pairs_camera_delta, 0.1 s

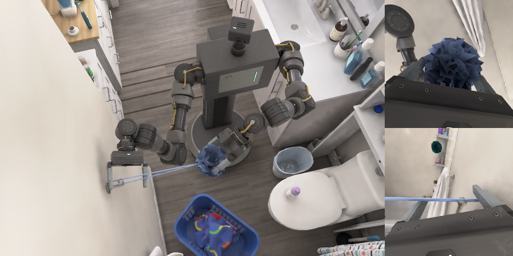R -228 203 1074, 11 95 -31, -92 -2 -40, 110. L 69 115 1116, -74 62 26, 24 60 -76, 106. Camera 2559, -4 -38 -92

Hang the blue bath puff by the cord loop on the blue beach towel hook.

R: position x=-15 y=+0 z=+15 rotation rx=+1.8 ry=+6.4 rz=+0.9 | L: position x=-5 y=-6 z=+5 rotation rx=-7.1 ry=+1.3 rz=-0.8 grip=-9
